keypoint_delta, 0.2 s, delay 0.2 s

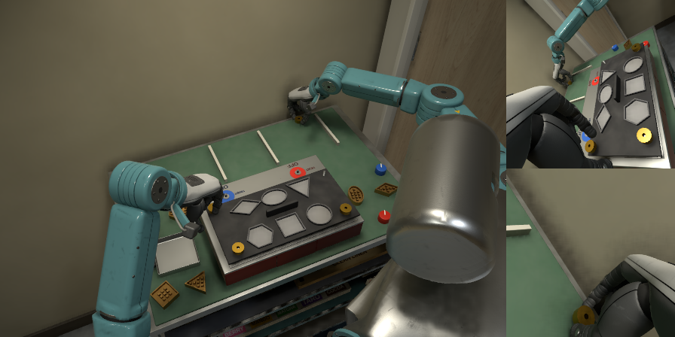R 117 839 995, 0 100 0, -67 0 74, 11, tips 15 28 124, 16 63 125, 6 44 72. L -109 638 465, 0 100 1, -54 1 -84, 19, tips 15 -23 124, 15 -71 126, 6 -43 74. Base. Camera 1683, -2 73 68, 100 3 0

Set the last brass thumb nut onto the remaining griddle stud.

R501467491492501508508501492t501512497i501490497m500500495 L500500500t500500500i500500500m500500500 B500500500
